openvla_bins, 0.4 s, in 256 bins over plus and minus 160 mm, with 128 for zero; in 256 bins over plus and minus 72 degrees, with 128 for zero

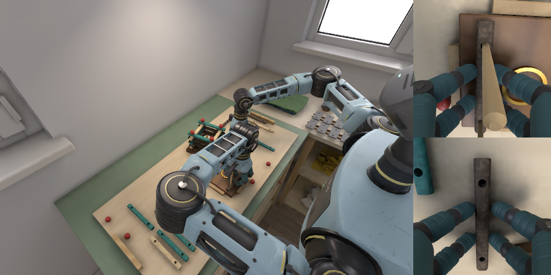R 144 9 939, 0 73 69, -64 53 -56, 16, tips 19 -15 131, 19 17 131, -19 15 131, -19 -15 131. L 116 153 760, 1 73 69, -80 -41 44, 10, tips 18 14 131, 19 -12 131, -19 -14 131, -19 13 131. Base. Camera 681, -1 -73 -69

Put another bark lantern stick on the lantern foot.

128 128 128 128 128 128 0 128 131 128 128 125 128 128 130 128 128 128 128 128 128 128 128 128 128 37 128 131 128 128 126 128 128 126 128 128 130 128 128 128 128
